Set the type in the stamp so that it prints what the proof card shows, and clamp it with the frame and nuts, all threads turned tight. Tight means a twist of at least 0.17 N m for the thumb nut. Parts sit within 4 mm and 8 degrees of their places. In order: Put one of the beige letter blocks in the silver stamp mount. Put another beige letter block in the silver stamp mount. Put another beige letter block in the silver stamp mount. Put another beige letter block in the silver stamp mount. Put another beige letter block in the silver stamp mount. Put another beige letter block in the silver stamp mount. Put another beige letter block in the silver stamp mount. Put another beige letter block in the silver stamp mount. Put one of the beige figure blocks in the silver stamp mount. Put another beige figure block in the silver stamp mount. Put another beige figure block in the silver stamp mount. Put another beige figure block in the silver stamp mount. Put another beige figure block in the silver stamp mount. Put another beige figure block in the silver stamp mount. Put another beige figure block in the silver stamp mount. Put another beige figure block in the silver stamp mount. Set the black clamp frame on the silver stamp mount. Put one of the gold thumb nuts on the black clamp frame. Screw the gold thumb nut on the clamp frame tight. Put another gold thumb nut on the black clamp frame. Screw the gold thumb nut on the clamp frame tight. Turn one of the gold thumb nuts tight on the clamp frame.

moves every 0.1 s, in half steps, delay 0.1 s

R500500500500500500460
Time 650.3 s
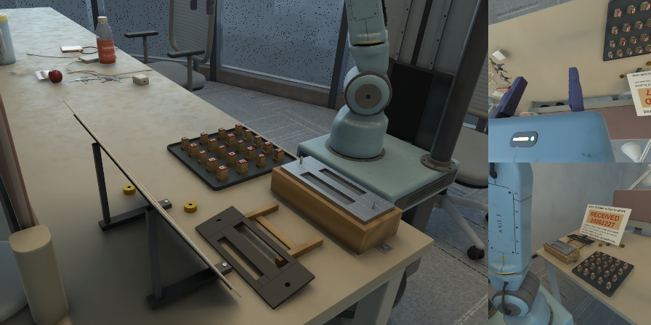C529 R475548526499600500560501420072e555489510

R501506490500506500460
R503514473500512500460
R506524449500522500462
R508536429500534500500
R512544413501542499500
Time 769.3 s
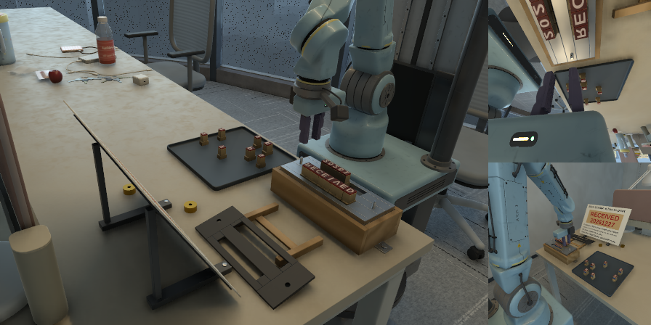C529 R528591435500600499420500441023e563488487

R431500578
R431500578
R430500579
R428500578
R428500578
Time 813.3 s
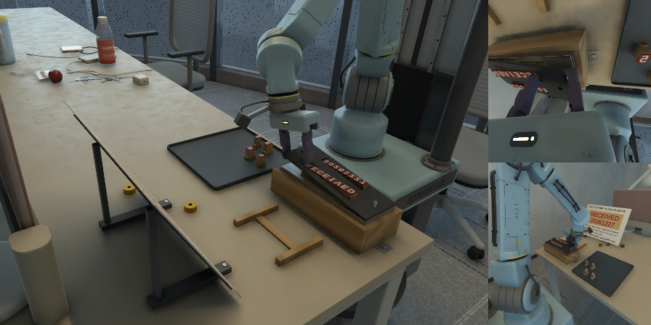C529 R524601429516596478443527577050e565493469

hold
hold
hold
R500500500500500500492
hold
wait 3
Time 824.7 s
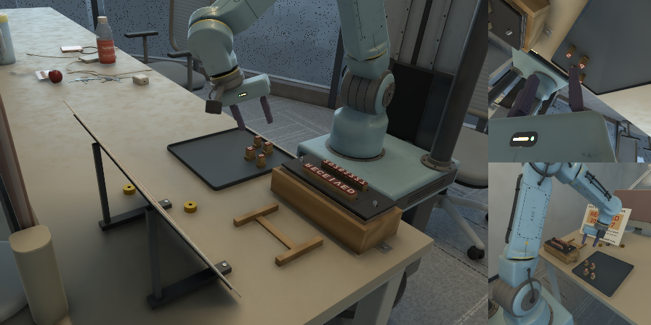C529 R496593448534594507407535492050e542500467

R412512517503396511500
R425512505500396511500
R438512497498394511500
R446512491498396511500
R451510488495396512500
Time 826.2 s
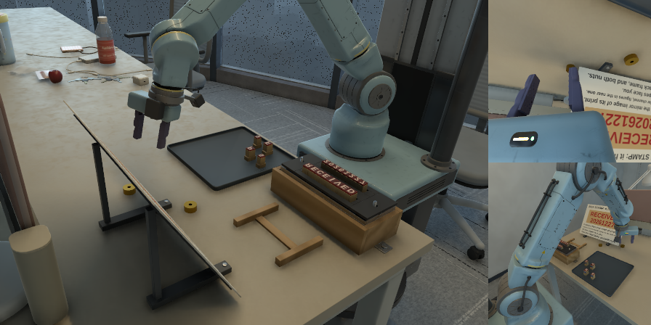C529 R455601434485598485595510470050e518510485

R472510471491414492500
R471510473493414490500
R476510476494416492500e432572521
R484510485495418490500
R487514488497428492500
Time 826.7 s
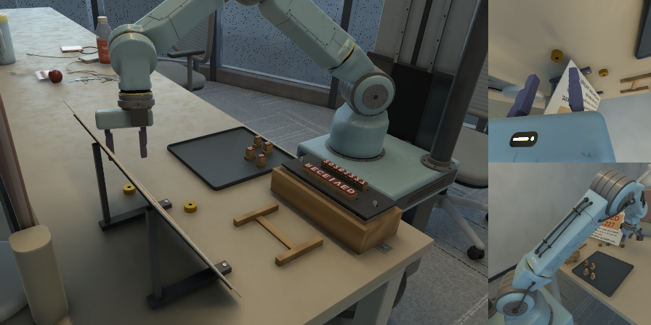C529 R448603428510597478588502548050e500527491

R485530481498452496500
R486540479500476497500
R494540483
R500532492
hold
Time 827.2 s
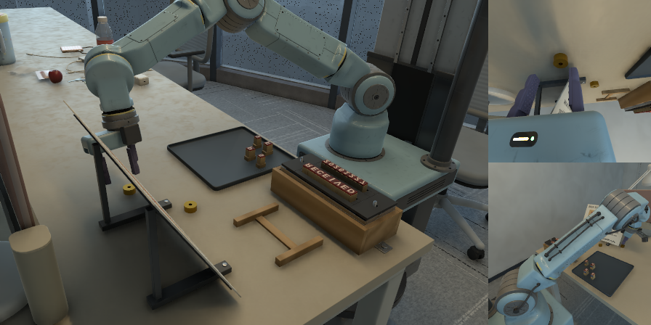C529 R446612424518597481574500567050e494538486

R501506499
R500500500
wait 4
R503508500500500500483
R503518500
R501522499
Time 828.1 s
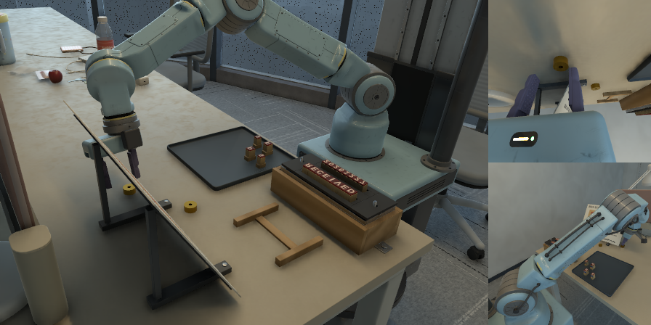C529 R446614423518597481574500567048e493539486

R499518499
R499514499
R497512497
hold
hold
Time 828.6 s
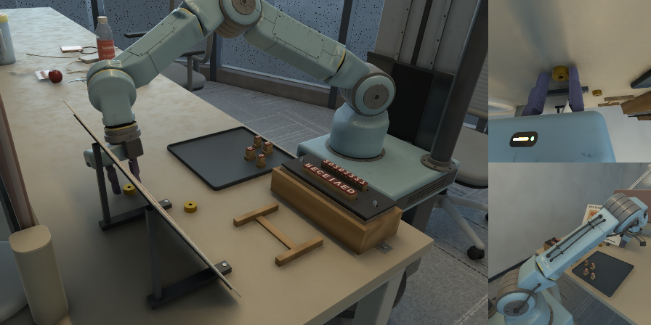C529 R446618423518597481574500567033e492541485

hold
R500500500499500501483
hold
R499500501500500500500
hold
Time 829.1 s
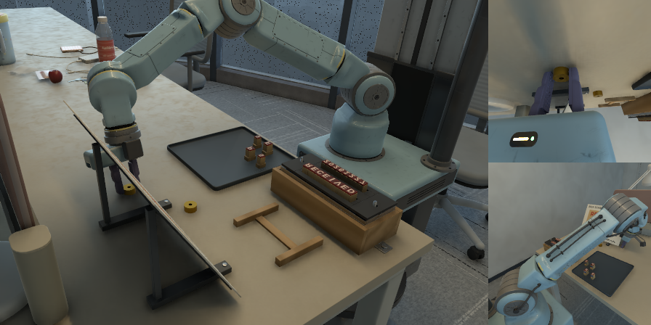C529 R446618423517597480574501567024e492541486

R500500500
hold
R500490500
R500472500
R497448503
R495428506
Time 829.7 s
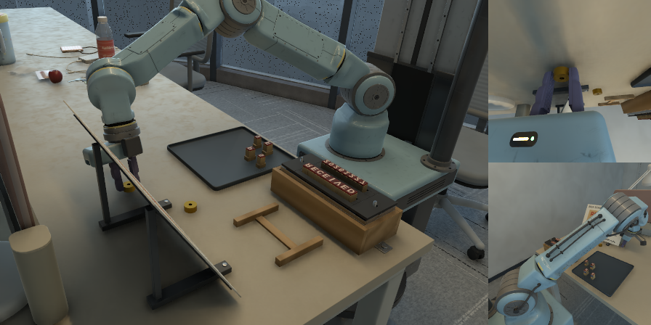C529 R446614423517597480574500567024e494538486

R498412511
R506402514
R531416523
R562448536
R587470547
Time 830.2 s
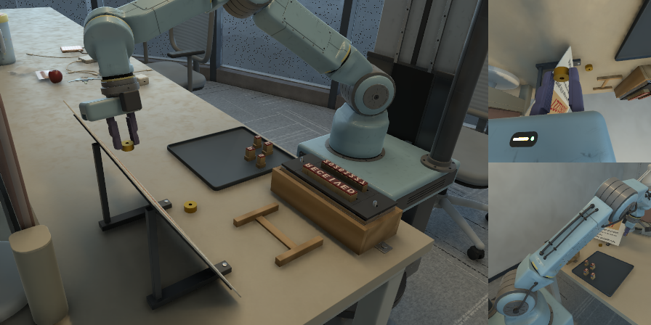C529 R450592428517597480574501567024e503523492

R597478548
R602482542
R606486532
R608490521
R611494509
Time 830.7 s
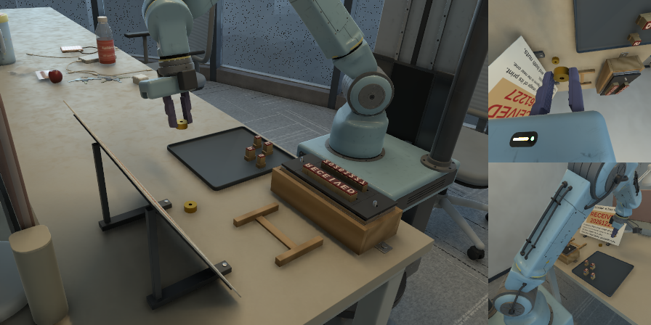C529 R477587439517597480574501567024e523504503

R610498498
R611502488
R610504481e561470493
R611504477e559472489
R607504476e559476483
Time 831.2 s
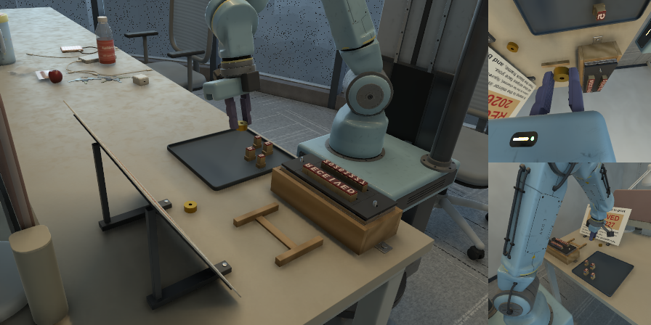C529 R507587437517597480574500567024e541493502

R605506474e557478482
R593508479
R572514484501500499500
R548524489
R522532493
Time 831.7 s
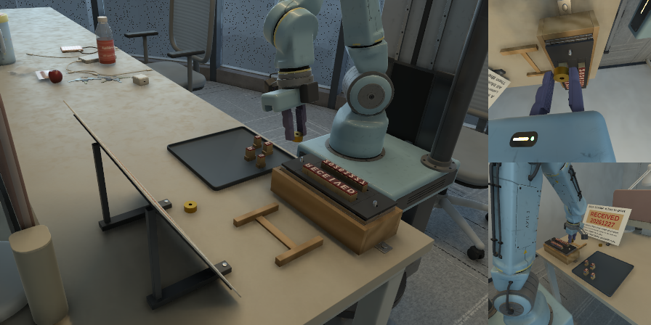C529 R532590431517597481574500567024e551490498

R508528497
hold
hold
hold
hold
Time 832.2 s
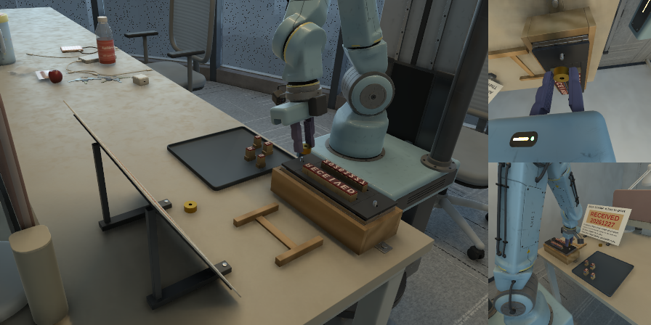C529 R533595431518597481574500567024e548491496

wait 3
R497510506
R496518510
R498518509
R499512504
R499510501
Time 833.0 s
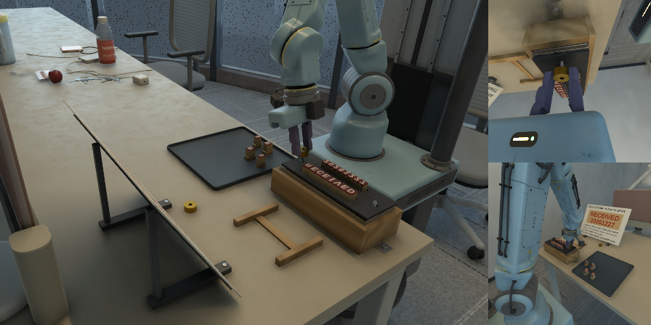C529 R533598432518597481574500567024e545492496

R500510500
R501510499
R500508500
hold
hold
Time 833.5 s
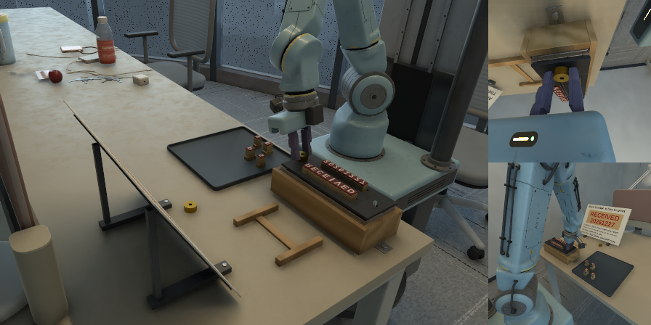C529 R533601432518597481574500567024e543493495

hold
R500502500500500500510
R500502500500500500506
hold
R500500500
R501500501
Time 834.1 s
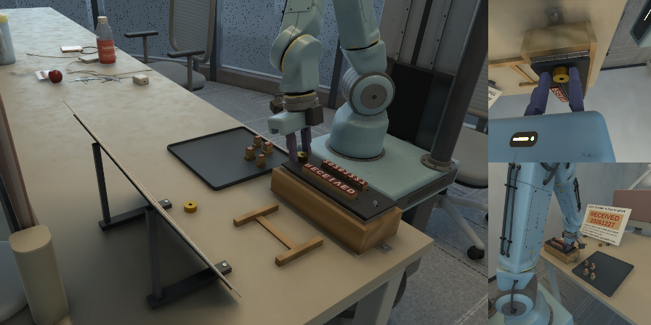C529 R533601432518597481574500567030e543493495

R502498504
R502498504501500501500
R500498503504500504500
R500500500509494508500
R499500501512484514500
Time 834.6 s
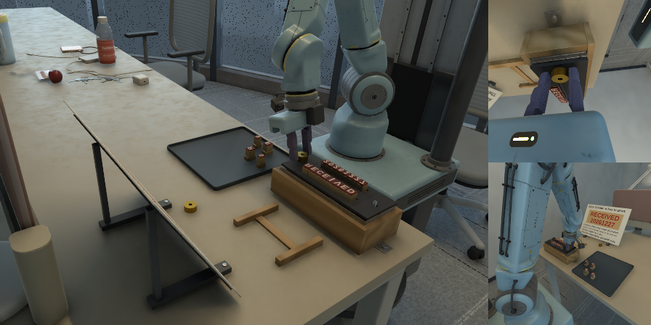C529 R533600433515598484573500568030e546492494

R497502503513470515500
R497500503513456515500
R496500502511448515500
R494500503508446515500
R492500503505434513500
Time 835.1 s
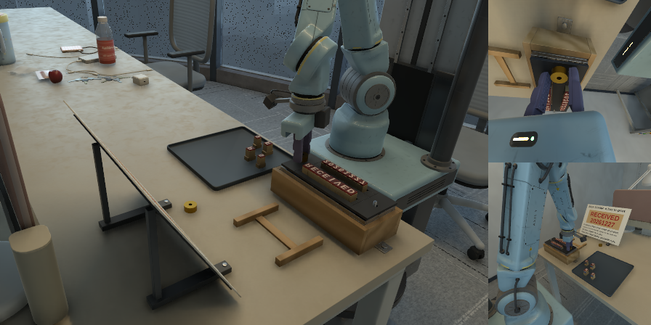C529 R532600434502600499535500594030e547492490

R489500500502410507500
R486500501500394503500
R486500498499390501500
R490500496499402499500
R493500493499424499500
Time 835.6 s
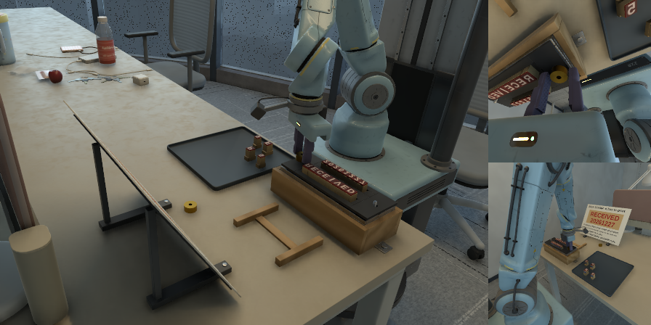C529 R529600434500600500451500587030e539495493

R495500493500454500500
R498500496500480500500
hold
R501500501500500500500
hold
hold
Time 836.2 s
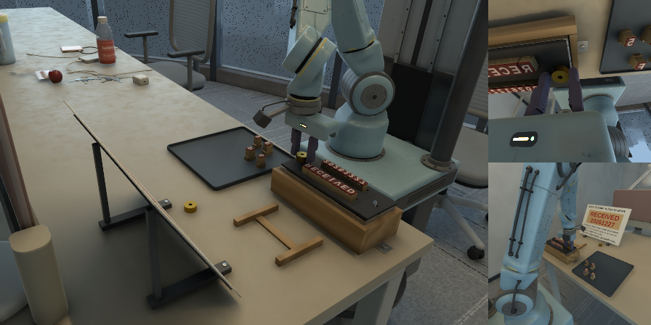C529 R528601433500600500433500575030e537496494

R500500500500500500491
hold
hold
R499500501500502500493
hold
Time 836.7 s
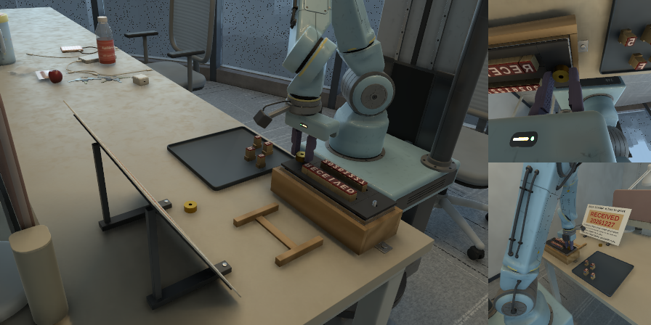C529 R529600433500600500434500575024e537496494

hold
R499500501500504500500
R501500501500524500500
R504500501500548500500
R507500501501578501500
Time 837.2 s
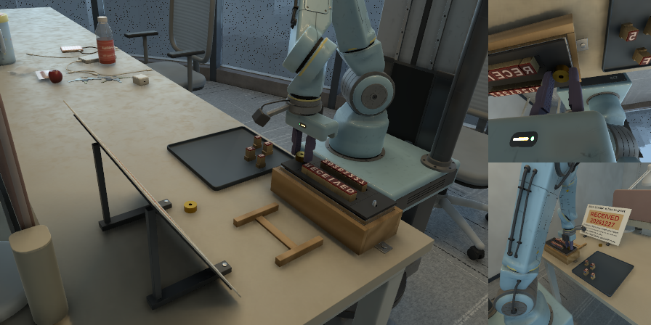C529 R529600433500600500449500586024e539495493

R509502502501600501500
R510502501500610500500
R510502498500610500500
R510502495503610500500
R508502494503608500500
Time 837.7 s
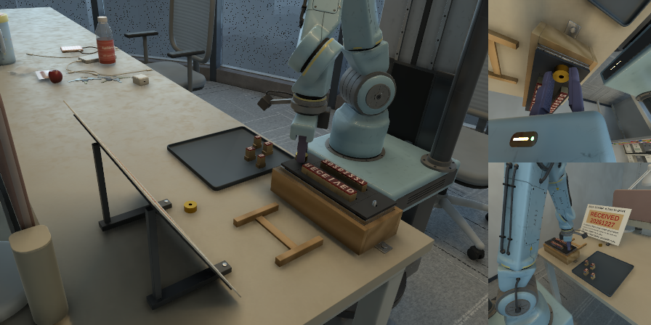C529 R532600433500600500545500589024e548492488

R507502493501606501500
R507502493501606501500
R502502491501608501500
R502502491500606500500
R500502492501606499500
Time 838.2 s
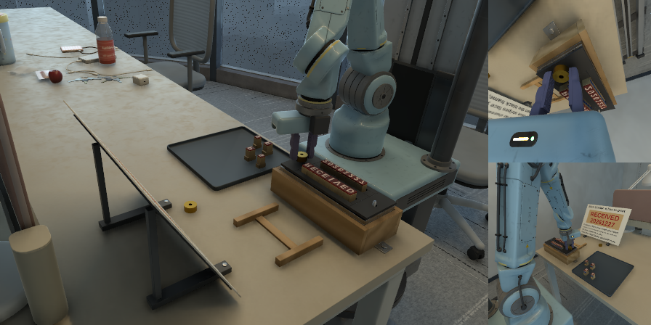C529 R533600430500600499600500509024e554491484

R498502490503606500500
R497502492503608500500e502504486
R494502492500608500500
R493502493500606500500
R491502495503606500500
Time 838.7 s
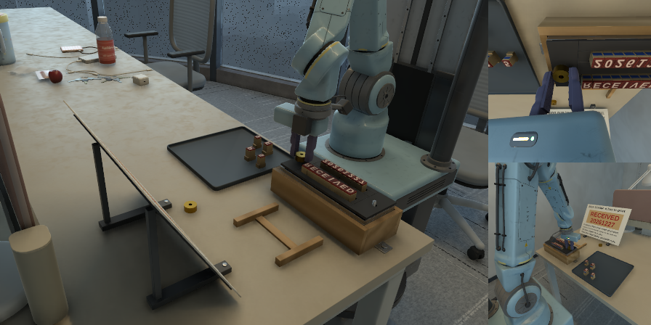C529 R532600428500600499561500421024e556491480

R491504498503608500500
R490504499501610501500
R490502502500612500500
R490504505500612500500
R492504506501612499500
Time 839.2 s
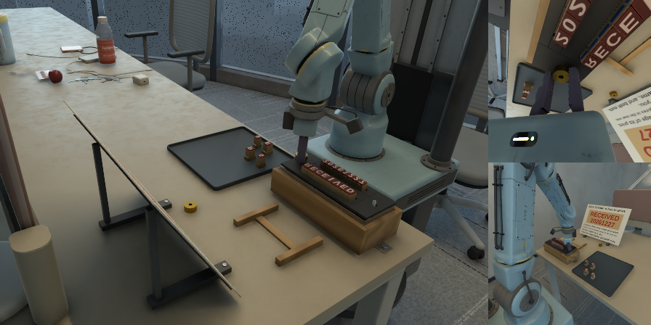C529 R529600428500600500461499408024e559492477

R493504507501610499500
R495504509501612501500
R496504510501612501500
R498504511500612500500
R500504511500610500500
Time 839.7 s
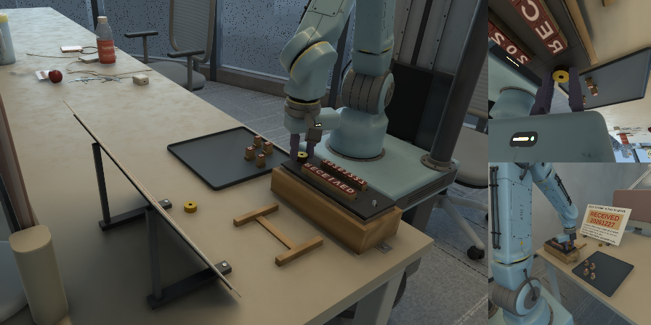C529 R527600430500600500401500488024e562491475

R502504510501606501500
R505504510501606501500e508498500
R506504508500596500500
R504504504500568500500
R503502503501540501500e518502486
